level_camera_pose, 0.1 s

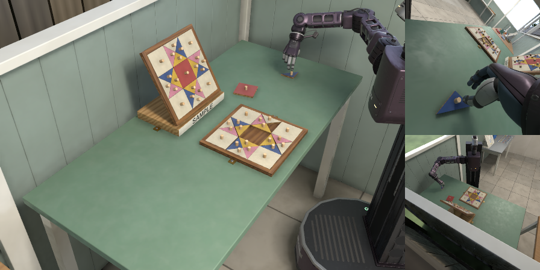R 415 950 1685, -1 100 -1, -42 -1 -91, 22, tips 13 22 105, 20 57 105, 5 57 105, -8 33 55, -18 32 50. Base. Camera 1011, 0 63 78, 100 -1 0
R604738671499600499458499409022t500500500i500500500m500500500r500500500l500500500 B500500500

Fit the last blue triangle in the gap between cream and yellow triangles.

R605740674500600500465500406022i500501500m500501500
